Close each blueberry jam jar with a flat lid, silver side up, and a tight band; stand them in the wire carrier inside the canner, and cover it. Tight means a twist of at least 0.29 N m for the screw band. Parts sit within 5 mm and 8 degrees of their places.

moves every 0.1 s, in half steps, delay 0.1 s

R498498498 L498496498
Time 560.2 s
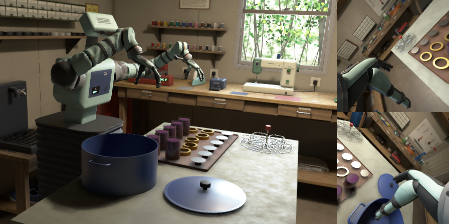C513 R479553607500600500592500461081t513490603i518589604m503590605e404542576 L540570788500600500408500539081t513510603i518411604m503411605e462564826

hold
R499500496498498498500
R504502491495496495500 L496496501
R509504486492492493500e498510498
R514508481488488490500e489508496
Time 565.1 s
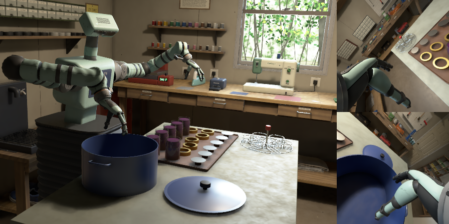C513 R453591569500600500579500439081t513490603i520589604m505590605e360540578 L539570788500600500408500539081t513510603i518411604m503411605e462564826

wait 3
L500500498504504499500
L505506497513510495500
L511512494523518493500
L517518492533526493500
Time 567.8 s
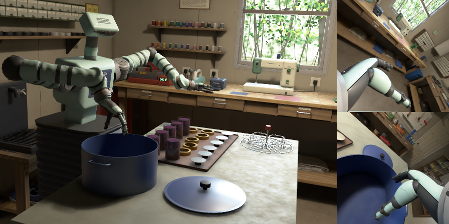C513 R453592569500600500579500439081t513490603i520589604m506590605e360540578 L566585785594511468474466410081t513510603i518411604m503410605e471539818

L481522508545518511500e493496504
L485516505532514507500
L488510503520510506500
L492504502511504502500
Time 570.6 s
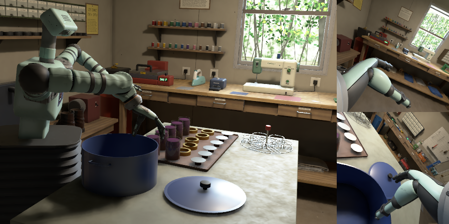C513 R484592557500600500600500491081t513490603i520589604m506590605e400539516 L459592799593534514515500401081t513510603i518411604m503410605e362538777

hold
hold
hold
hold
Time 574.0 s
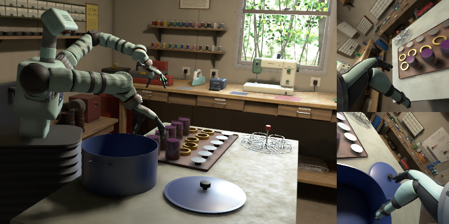C513 R484592557500600500600500490081t513490603i520589604m506590605e400539516 L485576739500600500401500490081t513510603i518411604m503410605e393516763

L496496501
hold
hold
hold
hold
Li501500500m501500500
Li502500500
Lm502500500
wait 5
R495498503502498500500
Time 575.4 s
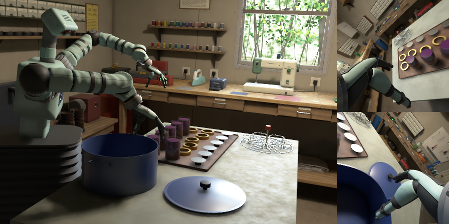C513 R484592557500600500600500490081t513490603i520589604m506590605e400539516 L484576739500600500401500490081t513510603i520411604m506410605e393515763

R495500513506496501500
R494504528515492501500e504502501
R493508543523488501500e506508501
R492508557531484501500e508512500
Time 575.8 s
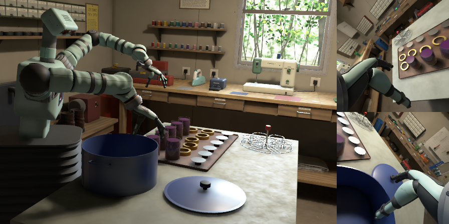C513 R483592561499600506600501494081t513490603i520589604m506590605e400540516 L484576739500600500401500490081t513510603i520411604m506410605e393516763

R491502572539480502500e512518499
R492496586547480500500e514518499
R492486596555482498500e519516502
R494474602561484499500e523522501
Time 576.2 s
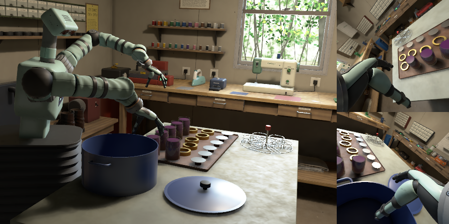C513 R482594577495594533600502508081t513490603i520589604m506590605e402542515 L484576739500600500401500490081t513510603i520411604m506410605e393516763

R498460603567488498500e528520504
R505448599569494495500e532520505
R513438589569504497500e539516512
R520434573567512498500e540506516
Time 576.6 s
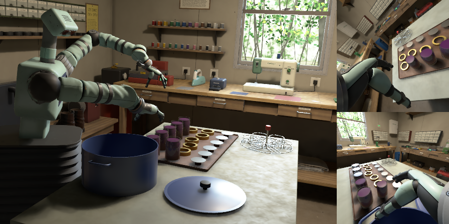C513 R482585601492568573599494516081t513490603i520589604m506590605e408546516 L484576739500600500401500490081t513510603i520411604m506410605e393516763

R531440557564520500500e543502519
R541448538556530504500e543496519
R544460521546538506500e542490524
R549478501533544509500e538484522
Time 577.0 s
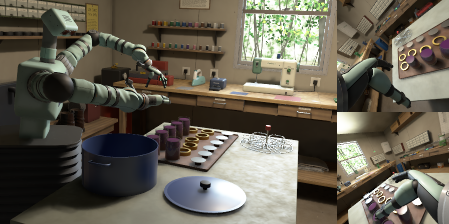C513 R489571614504528596600492498081t513490603i520589604m506590605e416545520 L484576739500600500401500490081t513510603i520411604m506410605e393516763

R548494487521548510500e536476525
R543506474510550510500e532468526
R537514463501550512500e528468527
R529518455492550512500e521464522
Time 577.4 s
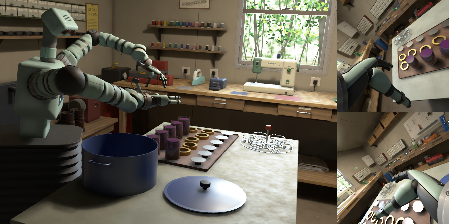C513 R501569612536512592593502463081t513490603i520589604m506590605e424540525 L484576739500600500401500490081t513510603i520411604m506410605e393516763

R519520449486546511500e517466521
R513518446484542510500e512464518
R507514447484536510500e511468520
R500508455483530508500e508474517
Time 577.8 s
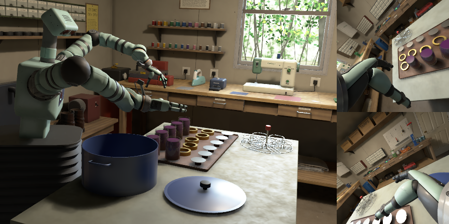C513 R508574600564523574575505434081t513490603i520589604m506590605e426533529 L484576739500600500401500490081t513510603i520411604m506410605e393516763

R498506464485524505500e507480513
R498502474491516504500e506486511
R497498486495508503500
R497498495
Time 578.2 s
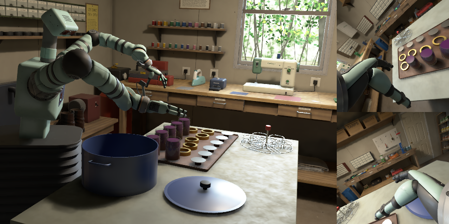C513 R509577591574533559562501422081t513490603i520589604m506590605e427528531 L484576739500600500401500490081t513510603i520411604m506410605e393516763

R498498498500502500500
hold
hold
hold
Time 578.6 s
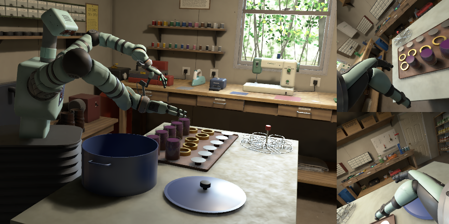C513 R508577591575534557561500420081t513490603i520589604m506590605e427528531 L484576739500600500401500490081t513510603i520411604m506410605e393516763

hold
R496494501
R496492499
R496494499
hold
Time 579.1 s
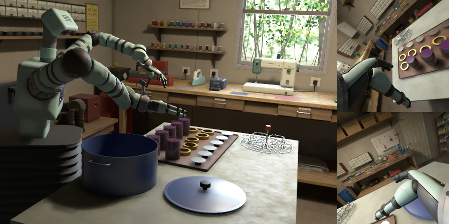C513 R508576591575534557561500420081t513490603i520589604m506590605e426528531 L484576739500600500401500490081t513510603i520411604m506410605e393516763

hold
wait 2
Re502510498
Ri500498501e501518494 Li500502501m500501500
R492502512t500502501i500497501m500499500 L504504499502494500500t500498500i500504501
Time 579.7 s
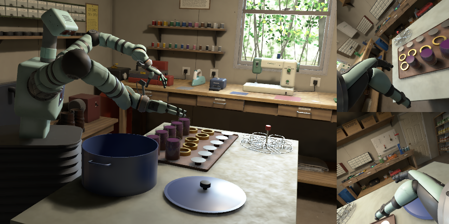C513 R508576591575534557561500420081t513490603i520589604m506590605e426528531 L484576739500600500401500490081t513510603i520411604m506410605e393516763

R482510529500502500500t500510503i500493502m500495501 L516518497502484500500t500491503i500507502m500505501
R471520554500506500500t500503501i500498501m500498500 L529536494500472500500t500498500i500503500m500503500
R463528574500508500500t500499500i500501500m500499500 L539550491500460500500t500492502i500502501
R456534589500508500500t500497499 L549562491500452500500t500501500i500499500m500502500
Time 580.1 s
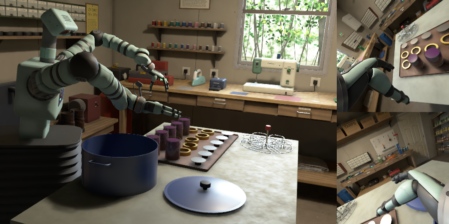C513 R503580599576534555558500419078t513495605i520585606m506587606e432530534 L489582738500600500403500474078t513505604i520417606m506414606e399516760

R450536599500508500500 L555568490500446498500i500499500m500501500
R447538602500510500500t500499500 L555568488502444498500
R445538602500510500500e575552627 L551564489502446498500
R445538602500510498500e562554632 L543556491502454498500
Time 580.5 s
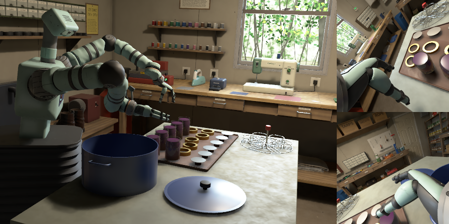C513 R493589621580535549552501415081t513492604i520587605m506587605e450538554 L502598736499600500422499438077t513506605i520418606m505415605e417521747

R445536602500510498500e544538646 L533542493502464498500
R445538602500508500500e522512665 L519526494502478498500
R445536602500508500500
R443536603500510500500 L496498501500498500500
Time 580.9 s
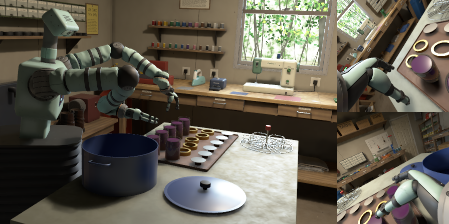C513 R481598643583534543546500411081t513492604i520587605m506587605e459545588 L509606734500600500438500421077t513506605i520418606m505415605e428529737

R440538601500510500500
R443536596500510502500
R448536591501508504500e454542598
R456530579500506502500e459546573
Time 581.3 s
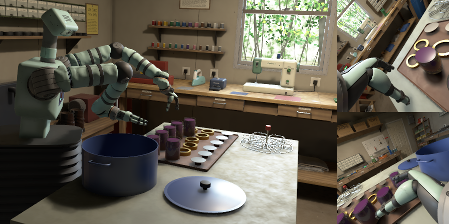C513 R469607665587533536539500408081t513492604i520587605m506587605e450545624 L508606735500600500438500421077t513506605i520417606m505415605e429530736

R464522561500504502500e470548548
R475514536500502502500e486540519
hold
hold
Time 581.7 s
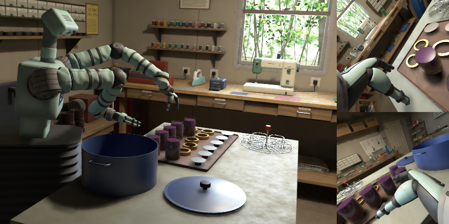C513 R463612677588534533535500406081t513492604i520587605m506587605e442553637 L509606735500600500438500421078t513506605i520417606m505415605e429530736

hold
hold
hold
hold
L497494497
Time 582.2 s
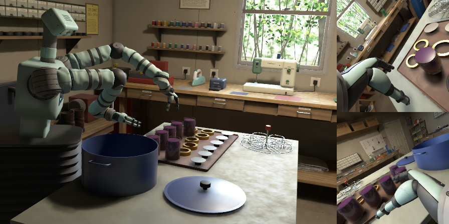C513 R463612677588534533536500407081t513492604i520587605m506587605e443554636 L509606735500600500438500421078t513506605i520417606m505415605e429530736

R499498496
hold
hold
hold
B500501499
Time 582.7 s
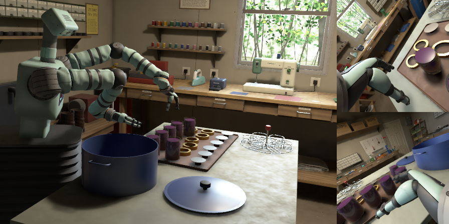C513 R463612677588534533536500407081t513492604i520587605m506587605e443554636 L509606735500600500438500421078t513506605i520417606m505415605e429530736

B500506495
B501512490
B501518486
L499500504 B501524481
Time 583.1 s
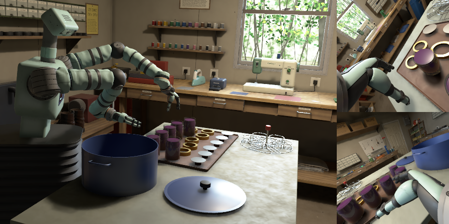C513 R464612677588534532534500406081t513492604i520587605m506587605e442554637 L510606734500600500437500423078t513506605i520417606m505415605e430530738

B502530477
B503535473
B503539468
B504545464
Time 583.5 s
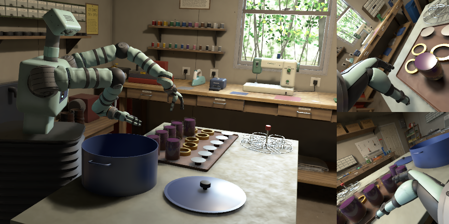C513 R465612684591534525526500404081t513492604i520587605m506587605e441554644 L516606737500600500431500428078t513506605i520417606m505415605e435530745

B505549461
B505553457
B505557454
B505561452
